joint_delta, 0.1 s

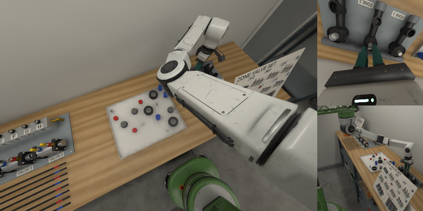R joints -11 58 79 74 -57 -90 -82, 791 -276 105, 0 0 -100, -39 92 0, 19. Torso joints 594. Base. Head -28 68. Camera 493 168 630, 33 -18 -93, -47 -88 0

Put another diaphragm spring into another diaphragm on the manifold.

R501491503491507510505481 B500500500 E500499
